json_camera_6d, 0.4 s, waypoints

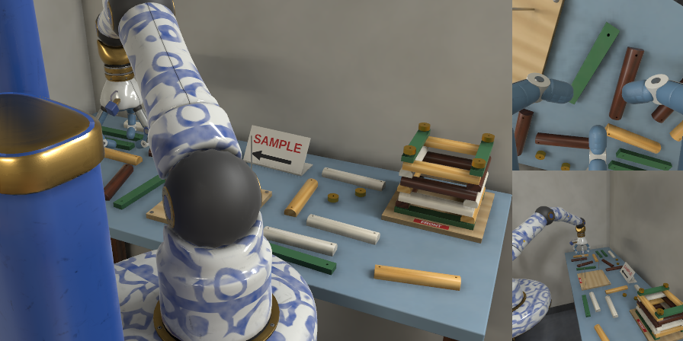R -275 -56 1278, 1 89 45, -86 -23 46, 49, tips 0 -32 133, 28 16 133, -28 16 133. Base. Camera 1463, 0 -89 -46
{"arm": {"position": [-0.275, -0.056, 1.278], "rotation": [-0.514, 0.387, -0.765, -0.858, -0.225, 0.462], "gripper": 0.049, "thumb": [0.000, -0.032, 0.133], "index": [0.028, 0.016, 0.133], "middle": [-0.028, 0.016, 0.133]}, "base": [0.000, 0.000, 0.000]}

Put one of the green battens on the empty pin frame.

{"arm": {"position": [-0.272, 0.022, 1.323], "rotation": [-0.514, 0.392, -0.763, -0.858, -0.231, 0.459], "gripper": 0.049, "thumb": [0.000, -0.032, 0.134], "index": [0.028, 0.017, 0.134], "middle": [-0.028, 0.017, 0.134]}, "base": [0.000, 0.000, 0.000]}
